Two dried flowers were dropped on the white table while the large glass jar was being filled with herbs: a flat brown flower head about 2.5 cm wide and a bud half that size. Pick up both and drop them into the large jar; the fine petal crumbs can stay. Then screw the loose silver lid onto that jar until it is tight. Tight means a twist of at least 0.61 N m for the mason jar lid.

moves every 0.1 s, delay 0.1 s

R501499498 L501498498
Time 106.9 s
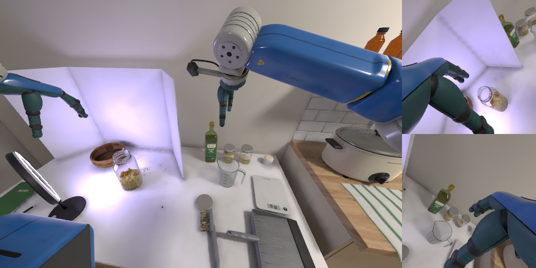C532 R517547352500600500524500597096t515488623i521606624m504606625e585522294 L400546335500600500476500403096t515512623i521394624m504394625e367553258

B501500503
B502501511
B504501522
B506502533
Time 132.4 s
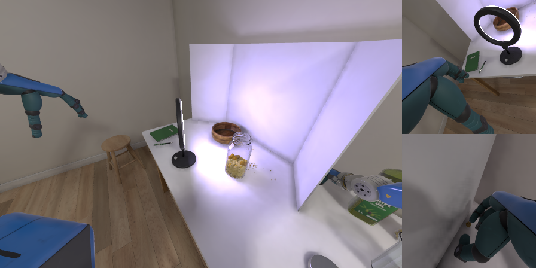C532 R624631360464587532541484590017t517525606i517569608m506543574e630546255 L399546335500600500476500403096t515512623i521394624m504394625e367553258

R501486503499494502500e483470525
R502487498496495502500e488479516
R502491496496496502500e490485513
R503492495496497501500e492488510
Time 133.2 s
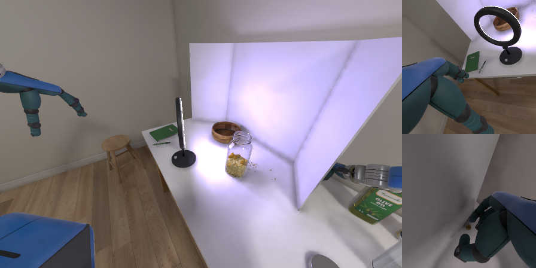C532 R625624360459588523533491594017t517525606i517569608m506543574e622532265 L399545335500600500476500403096t515512623i521394624m504394625e367553258

hold
hold
hold
R502502506t500498500i500502500e498506506
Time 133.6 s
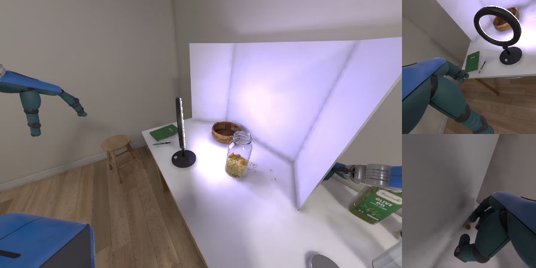C532 R626625360459588523533491594017t517525606i517569608m506543574e622532266 L399544335500600500476500403096t515512623i521394624m504394625e367553258

R504505513499501501500e495511513
R507508520499502501500
R508510525499503501500
R509513528498504501500e485524527
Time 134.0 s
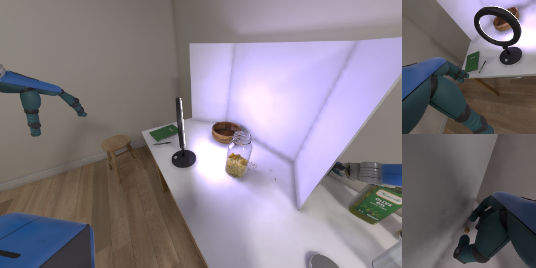C532 R627627365458588522535493594019t517523606i517571608m506543574e620535270 L399545335500600500476500403096t515512623i521394624m504394625e367553258

R508515528498504501500
R507520524
R505524518
R504527510500501500500
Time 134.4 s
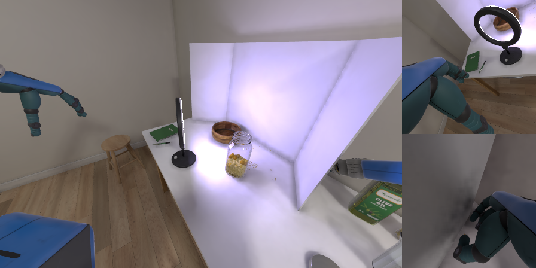C532 R630634376458588522538496592019t517523606i517571608m506543574e614546280 L399545335500600500476500403096t515512623i521394624m504394625e367553258

R502525504
R502521501
R501516500
R501512500
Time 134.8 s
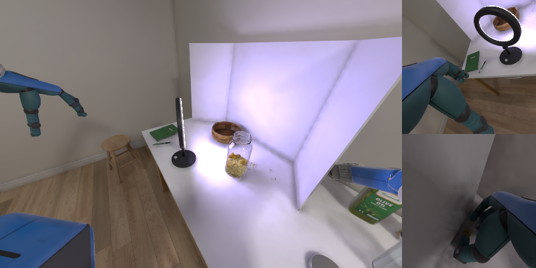C532 R631644378458588522539496592019t517523606i517571608m506543574e611558284 L399544335500600500476500403096t515512623i521394624m504394625e367553258

R500509499
R500504499
hold
Rt499500501
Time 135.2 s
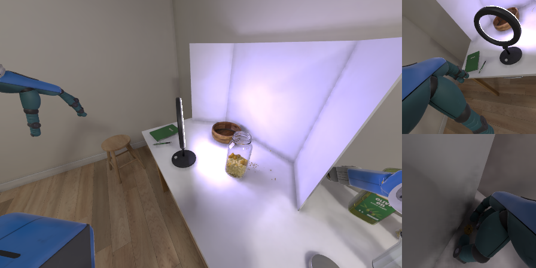C532 R631647379458588522539495592019t518523606i517571608m506543574e610562285 L399545335500600500476500403096t515512623i521394624m504394625e367553259

Rt499504501i500495500
hold
Ri500495500
Rt500503500i501495500
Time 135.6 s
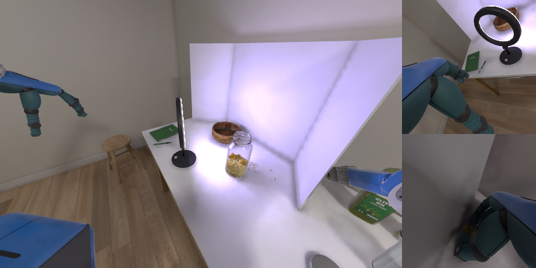C532 R631646379458588522539496592014t518526606i517567608m506543574e610562285 L399545335500600500476500403096t515512623i521394624m504394625e367553259

Ri501495500
Rt500502500i501495500
Rt499503501i500495500
Rt499503501i500495500
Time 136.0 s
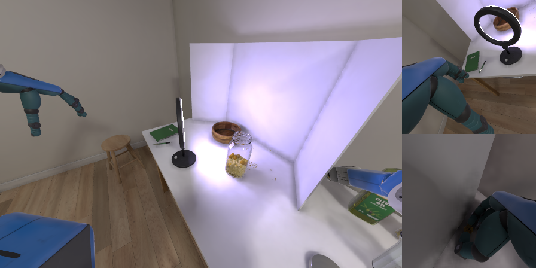C532 R631647379458588522539496592009t519528606i518561608m506543574e610562285 L399545335500600500476500403096t515512623i521394624m504394625e367553259

Rt499504500i500495500
Rt499500500i500499499
Rt499501499i500498498m500500498
Rt500502499i501497498m500500497
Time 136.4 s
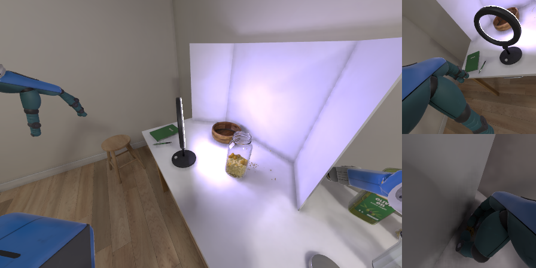C532 R631647379458588522539495592005t518530606i518558608m506543574e610562285 L399545335500600500476500403096t515512623i521394624m504394625e367553259

Rm500500497
Ri500498500m500500497
Rm500500497
Rt499501500
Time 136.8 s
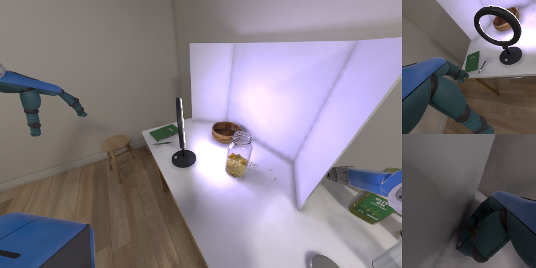C532 R631647378458588522539496592002t519533605i519555607m507543570e610562285 L399545335500600500476500403096t515512623i521394624m504394625e367553258

Rt499501501i500499500
hold
Rt499501501i500499500
Rt499501500i500499500
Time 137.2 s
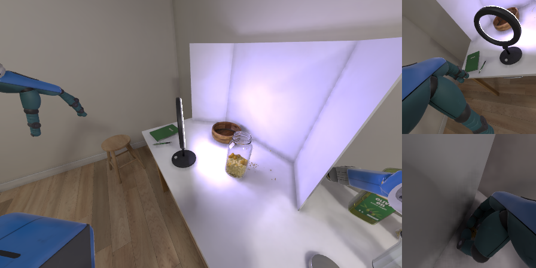C532 R631647378458588522539496592000t519534605i519555607m507543569e610562285 L399545335500600500476500403096t515512623i521394624m504394625e367553259

hold
Rt499501500i500498500
hold
hold
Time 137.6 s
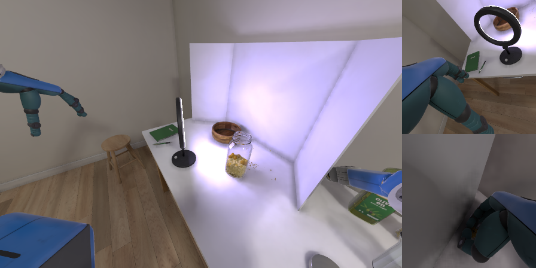C532 R631647378458588522539496592000t518535605i519553607m507543569e610562285 L399545335500600500476500403096t515512623i521394624m504394625e367553258

Rt499501501i500499500
Rt499501500i500499500
hold
Rt499501500i500499500
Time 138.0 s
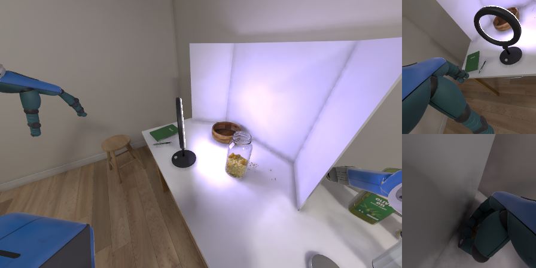C532 R631647378458588522539496592000t518536605i519552607m507543569e610562285 L399545335500600500476500403096t515512623i521394624m504394625e367553259

Ri500499500
hold
Rt500501500i500499499
hold
